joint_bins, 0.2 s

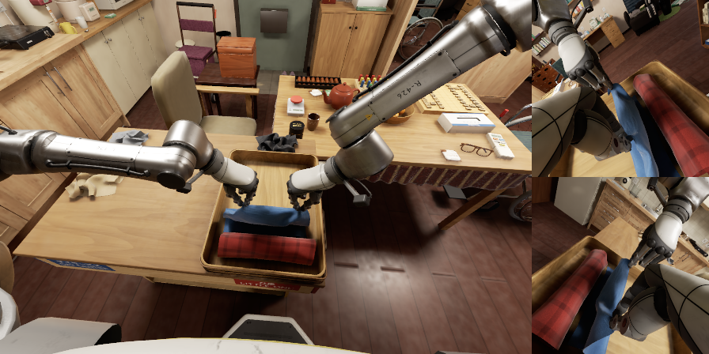R joints 115 42 -132 120 -146 -2 -116, 449 -67 127, 0 0 -100, 9 100 0, 0, tips 17 41 134, 18 55 135, 7 49 68, -11 47 60. L joints 62 63 -77 136 71 -44 0, 454 90 126, 1 0 -100, -5 100 0, 0, tips 17 -42 135, 18 -56 136, 7 -49 67, -11 -46 60. Torso joints 745. Base. Camera 132 6 638, 63 4 -78, 7 -100 0

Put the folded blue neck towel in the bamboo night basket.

120 130 133 132 127 137 124 0 128 128 128 128 128 128 128 128 128 128 128 128 121 127 126 132 116 128 133 0 128 128 128 128 128 128 128 128 128 128 128 128 128 128 128 128
